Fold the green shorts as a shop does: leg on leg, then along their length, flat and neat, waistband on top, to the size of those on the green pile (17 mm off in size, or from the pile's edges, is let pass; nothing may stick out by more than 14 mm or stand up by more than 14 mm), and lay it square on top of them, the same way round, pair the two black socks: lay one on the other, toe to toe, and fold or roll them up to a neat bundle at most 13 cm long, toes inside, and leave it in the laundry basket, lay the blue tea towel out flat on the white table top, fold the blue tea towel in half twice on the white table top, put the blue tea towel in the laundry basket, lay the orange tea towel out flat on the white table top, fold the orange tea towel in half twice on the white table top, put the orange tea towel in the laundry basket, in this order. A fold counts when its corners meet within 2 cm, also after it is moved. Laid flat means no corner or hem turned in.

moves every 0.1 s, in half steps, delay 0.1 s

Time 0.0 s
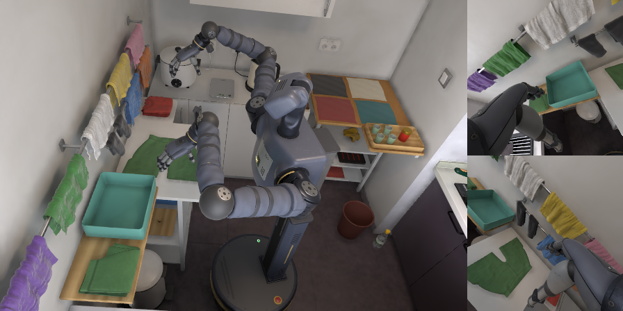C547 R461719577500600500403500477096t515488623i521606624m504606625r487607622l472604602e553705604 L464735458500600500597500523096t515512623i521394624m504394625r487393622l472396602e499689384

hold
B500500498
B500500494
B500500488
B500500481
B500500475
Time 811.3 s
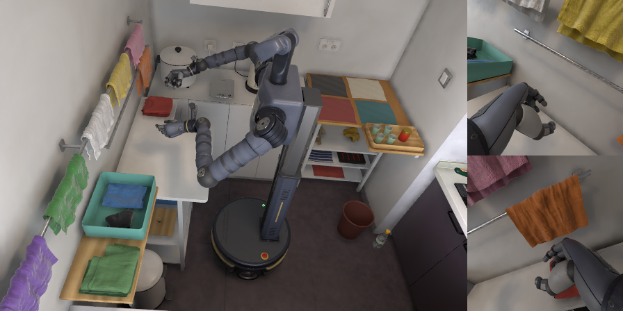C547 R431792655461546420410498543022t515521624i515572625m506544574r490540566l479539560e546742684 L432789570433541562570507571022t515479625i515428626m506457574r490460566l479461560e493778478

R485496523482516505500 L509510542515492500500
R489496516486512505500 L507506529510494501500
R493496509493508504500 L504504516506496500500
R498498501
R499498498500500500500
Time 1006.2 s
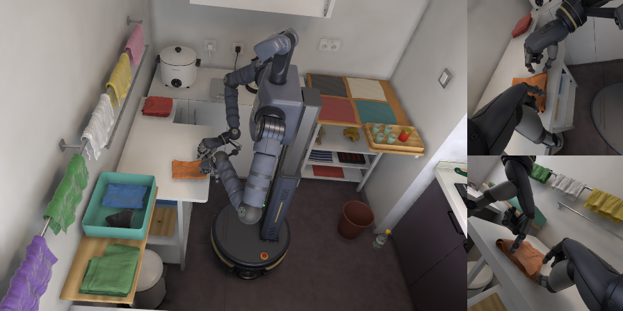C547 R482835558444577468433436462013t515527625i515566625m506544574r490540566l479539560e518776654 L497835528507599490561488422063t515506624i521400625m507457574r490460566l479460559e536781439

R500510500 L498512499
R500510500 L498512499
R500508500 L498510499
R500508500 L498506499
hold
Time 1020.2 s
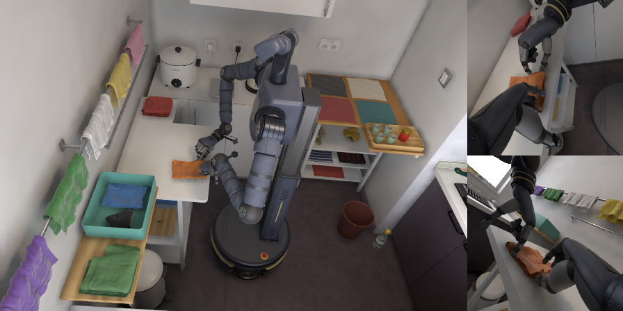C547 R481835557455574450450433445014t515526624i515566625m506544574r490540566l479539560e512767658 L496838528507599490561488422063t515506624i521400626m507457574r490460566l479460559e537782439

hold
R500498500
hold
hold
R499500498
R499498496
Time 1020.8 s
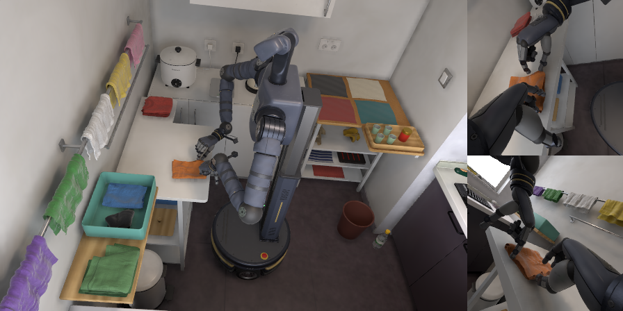C547 R482834557455574450450433445014t515527624i515566625m506544574r490540566l479539560e513767658 L496838528507599490561488422063t515506624i521400626m507457574r490460566l479460559e537782439

R502498494
R502500492
R502500492
R500500492502500501500
R502500492
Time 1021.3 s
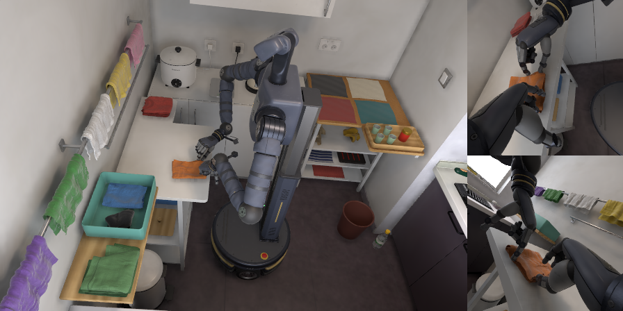C547 R482834555455574450450433445013t515527624i515566625m506544574r490540566l479539560e512767657 L496838528507599490561488422063t515506624i521400626m507457574r490460566l479460559e537782439

R502500492
R502500492
R500502492
R500502494
R501502496
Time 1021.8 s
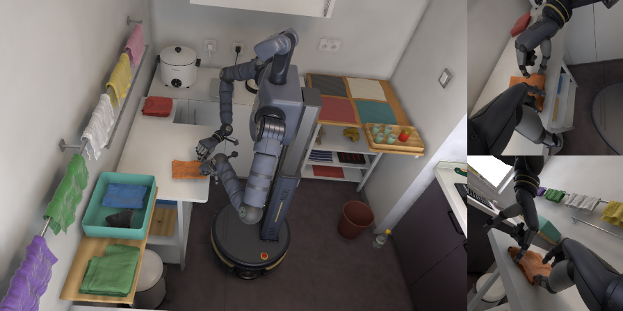C547 R482834553455575451450433444013t515527624i515566625m506544574r490540566l479539560e512768656 L496838528507599490561488422063t515506624i521400626m507457574r490460566l479460559e537782439

hold
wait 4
R499500502
R498498506
R497496510498498499500
R496496513
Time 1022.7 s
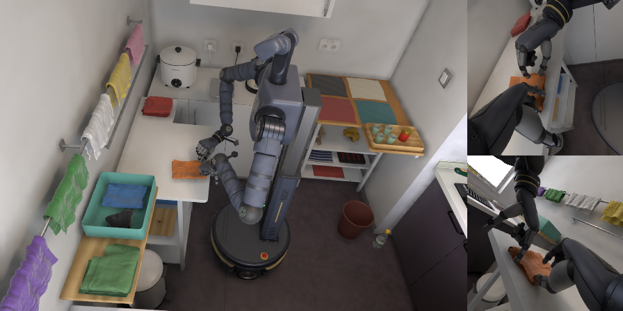C547 R482834553455575451450433444013t515527624i515566625m506544574r490540566l479539560e512769656 L496838528507599490561488422063t515506624i521400626m507457574r490460566l479460559e537782439

R496498515
R498498516
R498498516
R498498516
R499500512
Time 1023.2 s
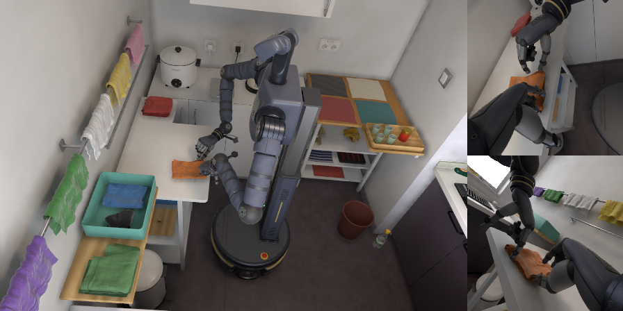C547 R482833557456574450451433444013t515527624i515566625m506544574r490540566l479539560e513766659 L496838528507599490561488422063t515506624i521400626m507457574r490460566l479460559e537782439

R499502510
R500508506
R501514504
R501514502
R499512502e494502492
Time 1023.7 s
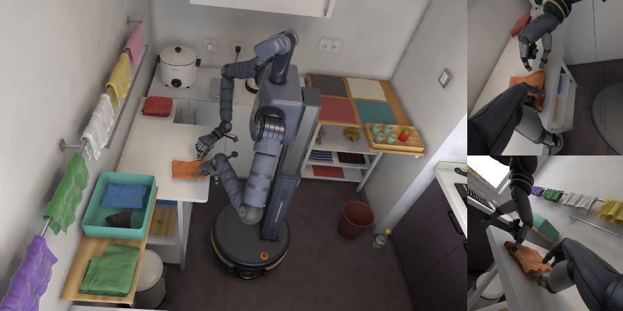C547 R482835559456574450451433445013t515527624i515566625m506544574r490540566l479539560e514766660 L496838528507599490561488422063t515506624i521400626m507457574r490460566l479460559e537782439

hold
hold
hold
R499502498
R499502498500502500500
R499504496
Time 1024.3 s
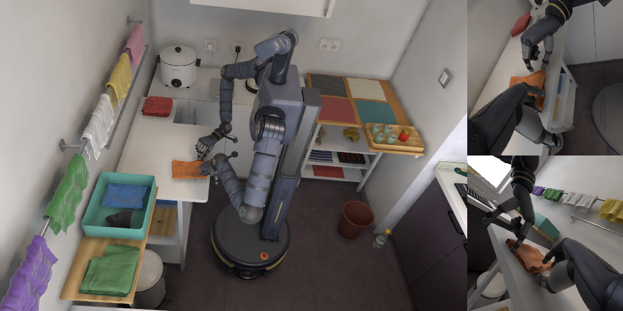C547 R482836559456574450451433444013t515527624i515566625m506544574r490540566l479539560e513766659 L496838528507599490561488422063t515506624i521400626m507457574r490460566l479460559e537782439

R500504494
R500502494
R500502494
R500502492
R500500492
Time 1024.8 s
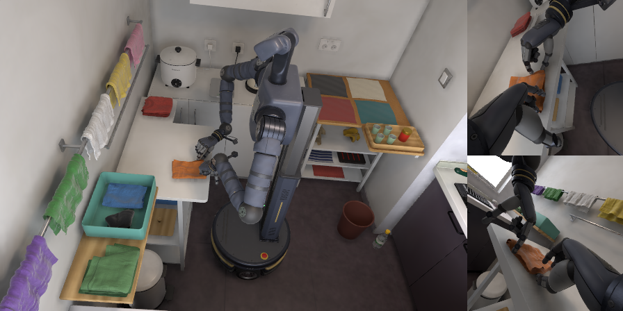C547 R481837558455574450450433445013t515527624i515566625m506544574r490540566l479539560e513767658 L496838528507599490561488422063t515506624i521400626m507457574r490460566l479460559e537782439

R500500494
R502500494
hold
hold
hold
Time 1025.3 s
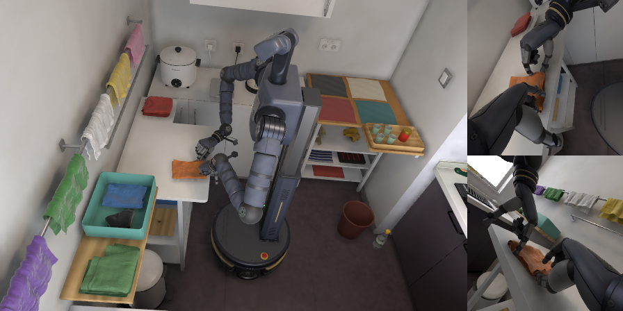C547 R482837556455574450450433445013t515528624i515566625m506544574r490540566l479539560e513768657 L496838528507599490561488422063t515506624i521400626m507457574r490460566l479460559e537782439

R498498499
R499498498t500499501
R499496498
R501496496
R500496494t500501500
R500498492
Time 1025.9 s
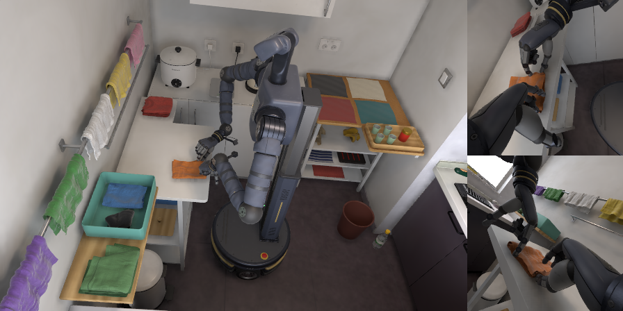C547 R482836556455574450450433445014t515526625i515566625m506544574r490540566l479539560e513768657 L496838528507599490561488422063t515506624i521400626m507457574r490460566l479460559e537782439

R500500492
R502500492
R500500492
R500498492
R500500494
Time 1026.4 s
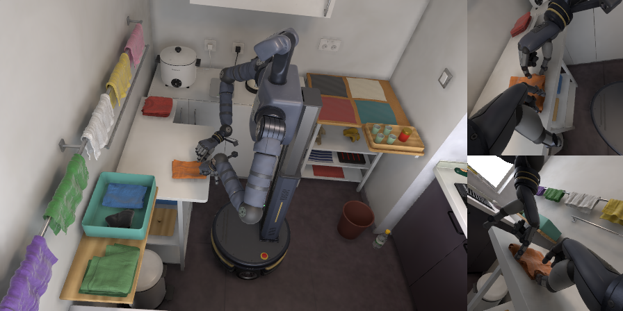C547 R482836553455574450450433445013t515527625i515566625m506544574r490540566l479539560e512769656 L496838528507599490561488422063t515506624i521400626m507457574r490460566l479460559e537782439

R502500494
hold
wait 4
R498502499
R498504499502500501500
R500506500
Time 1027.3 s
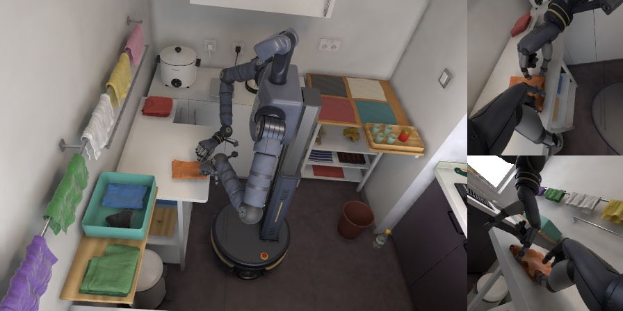C547 R482836553455574450450433445013t515527625i515566625m506544574r490540566l479539560e512770655 L496838528507599490561488422063t515506624i521400626m507457574r490460566l479460559e537782439

R500506500
R500506500
R501506498t500498500
R499506498t500497500
Rt500496500
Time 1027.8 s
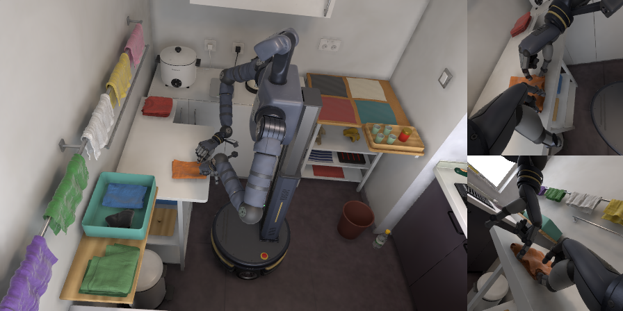C547 R482837552455574451450433444010t515530624i515566625m506544574r490540566l479539560e512770654 L496838528507599490561488422063t515506624i521400626m507457574r490460566l479460559e537782439

R500504500t500495500
Rt500494501
Rt500493501
Rt500493502
Rt500492502
R500506500t500492502
Rt500491502
hold
Rt500490502
hold
R499508502t501489502
Rt501488502
hold
Rt500487502
L499502498
Rt500486502 L499502496
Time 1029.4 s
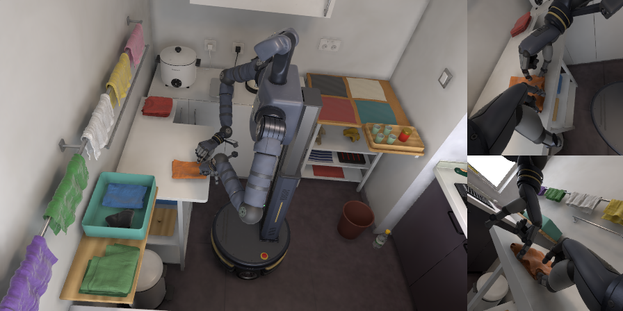C547 R482837552455574451451433445010t515530624i515566625m506544574r490540566l479539560e512770654 L496838528507599490561488422063t515506624i521400625m507457574r490460566l479460559e537782439

L500502494
Rt500485502 L500502492
L500502492
Rt500484502 L498502493
Rt499484502 L498502493
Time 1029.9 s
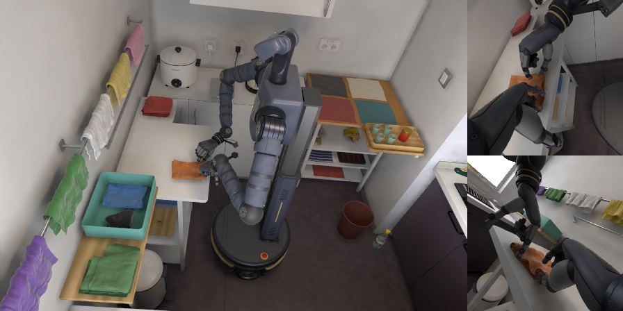C547 R482837552455574451451433445010t516530624i515566625m506544574r490540566l479539560e512770654 L496838527507599490561488422064t515506624i521399625m507457574r490460566l479460559e537781438

Rt499483502 L498502491
L500500492
Rt499483502 L500500494
Rt499483502 L500502494
Rt499482502
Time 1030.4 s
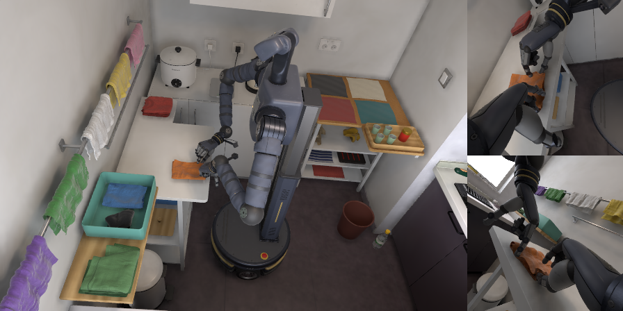C547 R482837552455574450451433445011t515529624i515566625m506544574r490540566l479539560e512770654 L496838525507599490561488422064t515506624i521399625m507457574r490460566l479460559e538780436

hold
L499500498
hold
hold
Rt499482501 L500502500
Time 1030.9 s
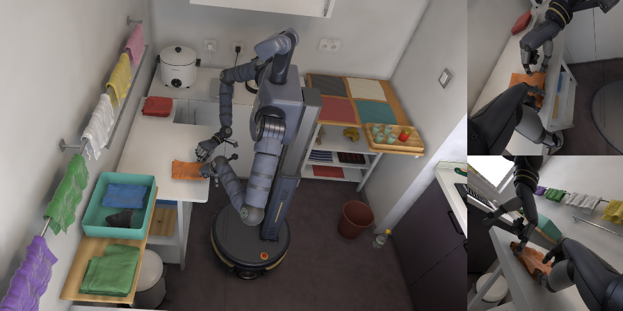C547 R482837552455574450451433445012t515528624i515566625m506544574r490540566l479539560e512770654 L496838524507599490561488422064t515506624i521399625m507457574r490460566l479460559e538779436

hold
R502508501
R502504501t499481502 L498504499
R501502502
R501500502
R501500502t500486501 L498504499
R499498504
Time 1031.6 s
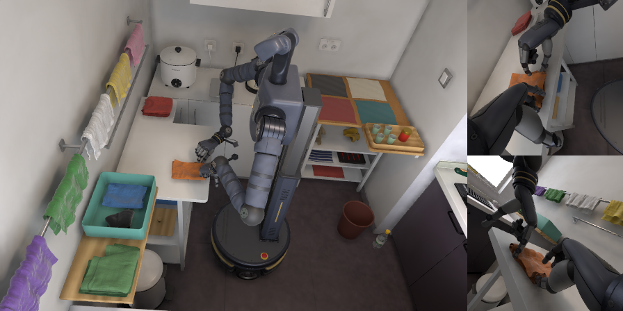C547 R482835552455574451451433445018t515522625i515566625m506544574r490540566l479539560e512770655 L496838524507599490561488422063t515506624i521399625m507457574r490460566l479460559e538779436

Rt500490500
Rt499493500
Rt498495500
Rt498497500
Rt498498500
R501504504t498500500e496496501
R502502509t498501500e497494503
R498500514t498501500e500494506
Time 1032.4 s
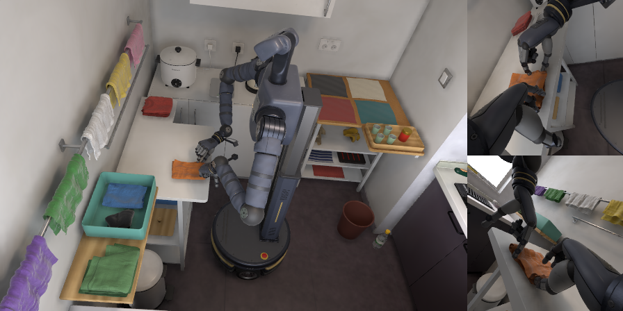C547 R482835552455575451450433444019t515521625i515566625m506544574r490540566l479539560e512769655 L496838524507599491561489422063t515506624i521399625m507457574r490460566l479460559e538779436

R497500518t499502500
R499498518498500499500t501505499
R500496516t501505499
R500494516
R500492516
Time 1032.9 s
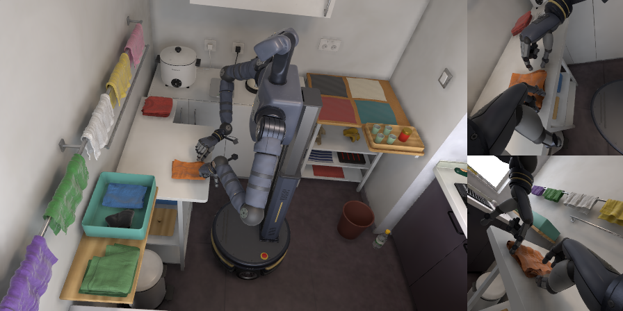C547 R482835557455574450450433445015t514525624i515566625m506544574r490540566l479539560e513767658 L496838524507599491561488422063t515506624i521399625m507457574r490460566l479460559e538779436

R500488515
R499486512
R499490510
R500492506
hold
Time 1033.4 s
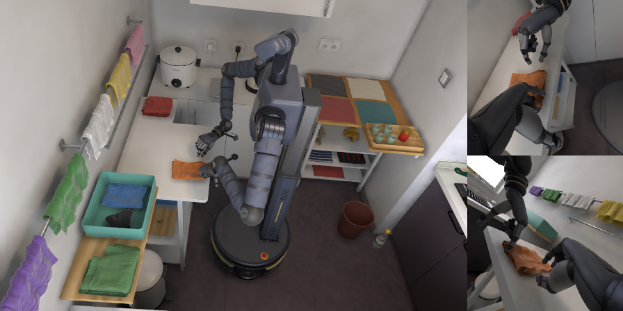C547 R482832560455574450450433445014t515526624i515566625m506544574r490540566l479539560e514764662 L496838524507599491561488422063t515506624i521399625m507457574r490460566l479460559e538779436

hold
hold
R498496499505500497500t501491500i500510500
R498492499508498492500t501486500i500515500
R499486498514496487500
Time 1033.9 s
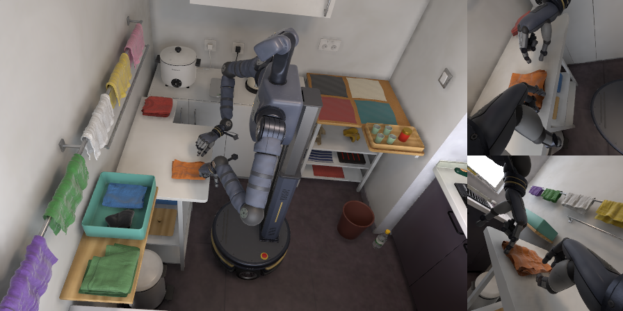C547 R482831561456575451450434444016t515525624i515569625m506544574r490540566l479539560e514763662 L496838524507599491561489422063t515506624i521399625m507457574r490460566l479460559e538779436

R499484496518496486500t500493500e476468504
R502484494519496484500
R504486495519496483500
R504486493522496481500
R504490493522494481500
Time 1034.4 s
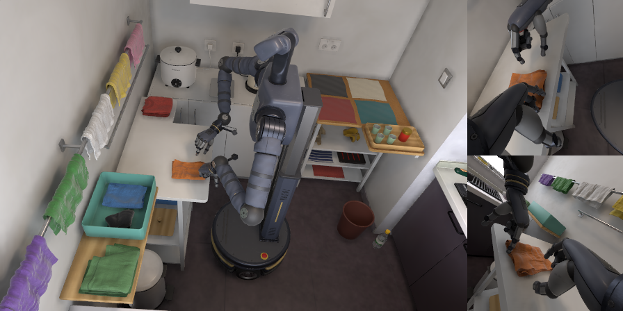C547 R482828560468587462444451433035t515512624i515581625m506544574r490540566l479539560e509756663 L496838524507599491561489422063t515506624i521399625m507457574r490460566l479460559e538779436

R504494495522494481500
R504496493522496481500e457464476
R506498493524498482500e462472473
R508502492524496482500e462474467
R511504491523496484500e461476462
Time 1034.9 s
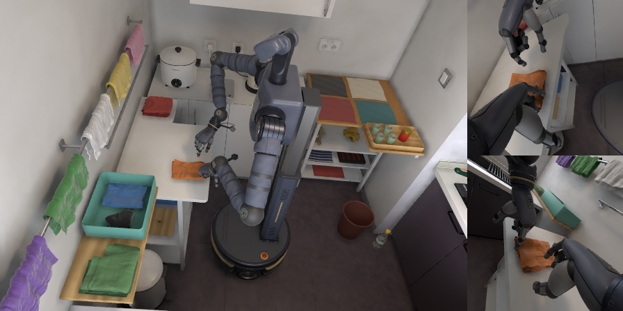C547 R484827559484597480441475423035t515512624i515581625m506544574r490540566l479539560e497746657 L496838524507599491561489422063t515506624i521399625m507457574r490460566l479460559e538779436

R511506489523496484500e460478456
R511508489524496482500e459476451
R511510489524496482500e462478450
R513510489521496483500e468484450
R516510488521498485500e470486450
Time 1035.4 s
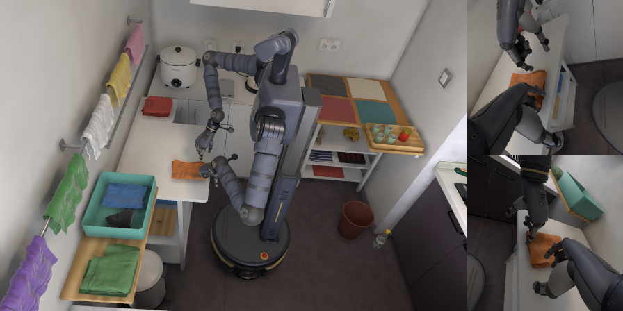C547 R488829557500600502443501418035t515512624i515581625m506544574r490540566l479539560e487740645 L496838524507599491561489422063t515506624i521399625m507457574r490460566l479460559e538779436

R511510491516498488500e475486456
R508510492511498491500
hold
R500500500502500499500
R499500502
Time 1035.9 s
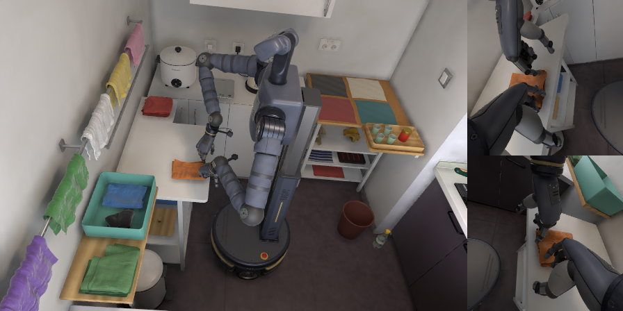C547 R491831555510599514445517418035t515512624i515581625m506544574r490540566l479539560e482737636 L496838524507599491561489422063t515506624i522399625m507457574r490460566l479460559e538779436

hold
hold
hold
R500502500
R500506500
R500510500
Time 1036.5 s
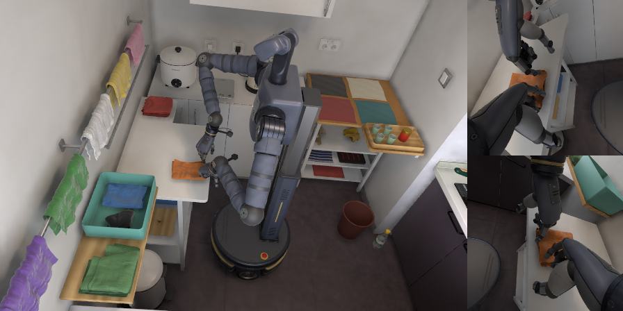C547 R491831556510598515445518418035t515512624i515581625m506544574r490540566l479539560e482737636 L496838524507599491561489422063t515506624i521399625m507457574r490460566l479460559e538779436

R500510500
R500510500
R500512500
R500510500
R500508500
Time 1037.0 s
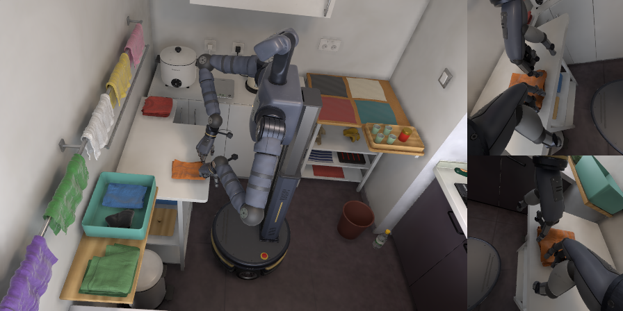C547 R491833556510598515445518418035t515512624i515581625m506544574r490540566l479539560e482739635 L496838524507599491561489422063t515506624i521399625m507457574r490460566l479460559e538779436

R500508500
R500506500
R499504504
R498504508e509510513
R497504510e513514520
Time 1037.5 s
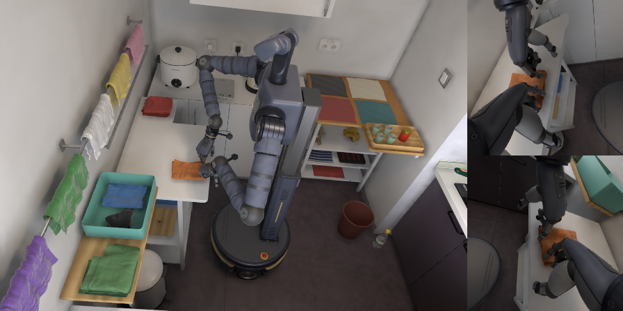C547 R491835556510598515445518418035t515512624i515581625m506544574r490540566l479539560e482741635 L496838524507599491561489422063t515506624i521399625m507457574r490460566l479460559e538779436

R497504510e511512520
R497504512
R497504510
R496504507
R496506507
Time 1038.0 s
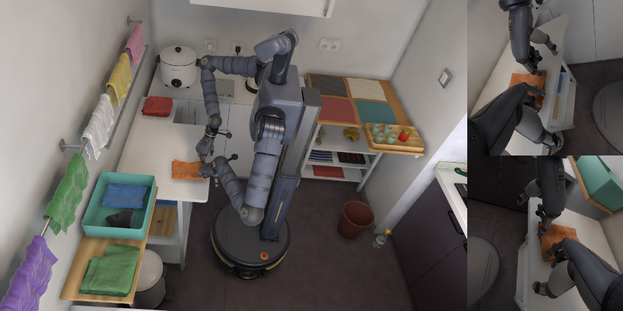C547 R491836559510598515445518418035t515512624i515581625m506544574r490540566l479539560e485743640 L496838524507599491561489422063t515506624i521399625m507457574r490460566l479460559e538779436

R498508506
R498508506
R497508503
hold
Ri499500500
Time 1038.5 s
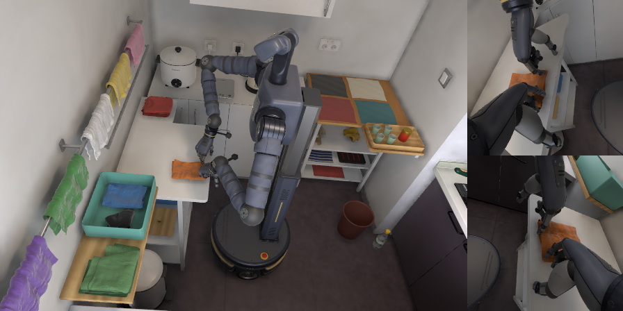C547 R490838560510599514445517418035t515512624i516581625m506544574r490540566l479539560e485743641 L496838524507599491561489422063t515506624i521399625m507457574r490460566l479460559e538779436

R499506504
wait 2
R499502504i499500501
R499496504
R497488503
R498480501
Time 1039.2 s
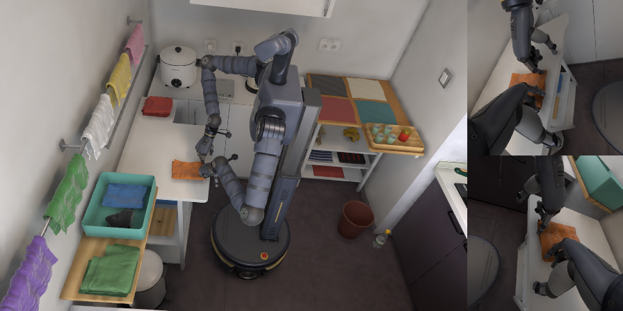C547 R490837560510599514445517418036t515512624i515582626m506544574r490540566l479539560e486743641 L496838524507599491561489422063t515506624i521399625m507457574r490460566l479460559e538779436

R498476499
R496478499
R494482498i501500499
R494486498
hold
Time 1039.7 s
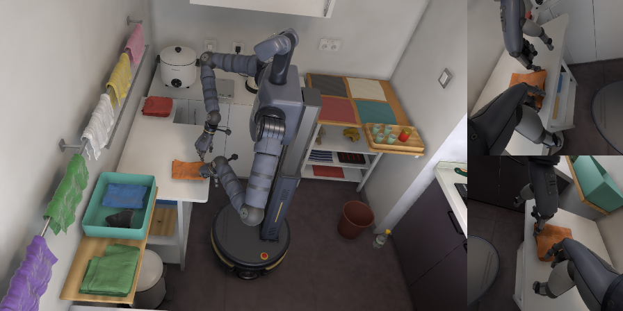C547 R489832560510598515445518418035t515512624i515581625m506544574r490540566l479539560e485739642 L496838524507599491561489422063t515506624i521399625m507457574r490460566l479460559e538779436

R500498500
hold
hold
L501496498
L501490498
L500484500
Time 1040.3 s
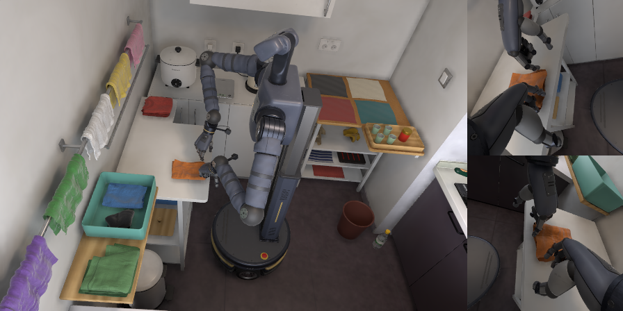C547 R489831560510598515445518418035t515512624i515581625m506544574r490540566l479539560e485738642 L496838524507599490561488422063t515506624i521400625m507457574r490460566l479460559e538779436

L500484500
L500490500
hold
hold
R496494499 L500486500t500494500i494506500
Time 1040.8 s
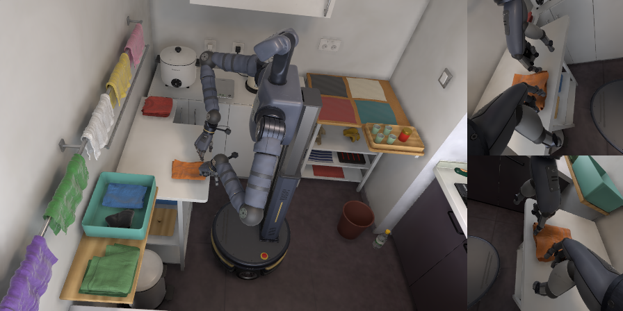C547 R489831560510598515445518418035t515512624i515581625m506544574r490540566l479539560e485738642 L496835524507599490561488422063t515506624i521400625m507457574r490460566l479460559e537779435

R495488496 L500474500502500501500t500486500i494514500
R493486494499500502500 L502472499507498504500t500487500i495513500
R493490494 L507478498514494510500t500487500i499511500
R493492494e493486494 L515484500518490517500t500495500i500503500
R495494495 L522488502521488520500t500489500i500510500m500500498r500500498l500500499
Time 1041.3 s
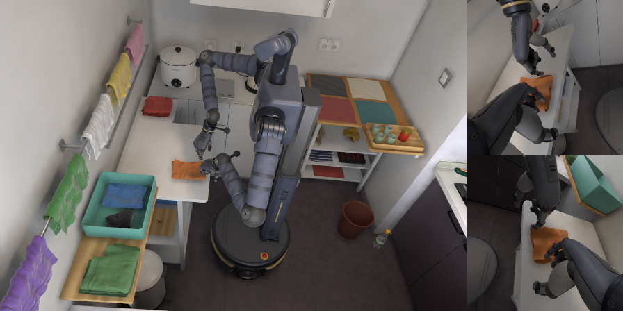C547 R487829559509599514445517418035t515512624i515581625m506544574r490540566l479539560e484737641 L497830524502600497564496423039t515490624i515416626m507457574r490460566l479460559e539776433

R495496495 L528490504521488522500t500499500i500501500m499500500r500500501l500500501
R495496496 L532492505521488522500t500491499i500509499m500500499r500500499l500500499
R495496496 L533494507523488523500t500502500i500499500m500500501r500500501l500500501
R497498497 L533496507523490521500i500499500m500500501
R497498495 L533498509521490520500
